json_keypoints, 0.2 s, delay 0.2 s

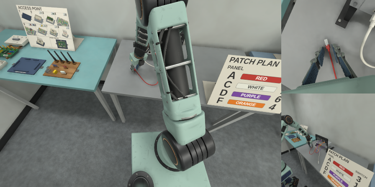R 590 140 28, 30 16 -94, 49 -87 1, 30. Base. Camera -11 131 640, 53 -3 -85, -6 -100 0
{"arm": {"points": [553.9, 120.1, 140.6, 577.7, 161.5, 27.7, 602.4, 117.8, 28.0]}, "base": [0.0, 0.0, 0.000]}

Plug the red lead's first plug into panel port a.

{"arm": {"points": [560.7, 122.7, 133.8, 584.5, 164.1, 20.9, 609.3, 120.5, 21.3]}, "base": [0.0, 0.1, 0.000]}
